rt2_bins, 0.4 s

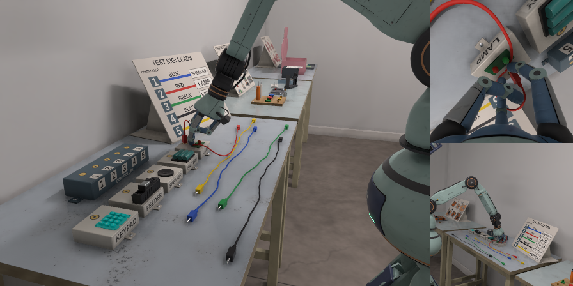R 553 -211 40, 40 12 -91, 86 28 42, 30, tips 0 28 103, 19 9 147, -16 10 146. Base. Camera 191 722 378, 29 -90 -33, -95 -31 0

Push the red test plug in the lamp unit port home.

0 129 128 135 133 115 128 210 128 128 128 122 129 126 128 128 128 128 128 128
